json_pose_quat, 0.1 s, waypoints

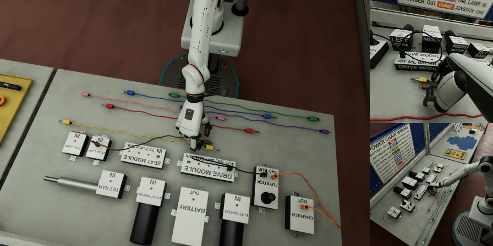R 663 84 872, 14 40 -91, 94 -33 0, 12, tips 25 43 155, 25 91 157, 9 62 105, -14 57 94, -31 56 84. Base. Camera 968 47 1790, -37 -6 -93, -18 98 1
{"arm": {"position": [0.663, 0.084, 0.872], "rotation": [0.126, -0.797, -0.564, -0.177], "gripper": 0.012, "thumb": [0.025, 0.043, 0.155], "index": [0.025, 0.091, 0.157], "middle": [0.009, 0.062, 0.105], "ring": [-0.014, 0.057, 0.094], "little": [-0.031, 0.056, 0.084]}, "base": [0.000, 0.000, 0.000]}

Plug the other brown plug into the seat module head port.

{"arm": {"position": [0.668, 0.085, 0.862], "rotation": [0.125, -0.797, -0.563, -0.179], "thumb": [0.024, 0.042, 0.155], "index": [0.025, 0.090, 0.157], "middle": [0.009, 0.062, 0.104], "ring": [-0.014, 0.057, 0.093], "little": [-0.030, 0.056, 0.084]}, "base": [0.000, 0.001, -0.001]}
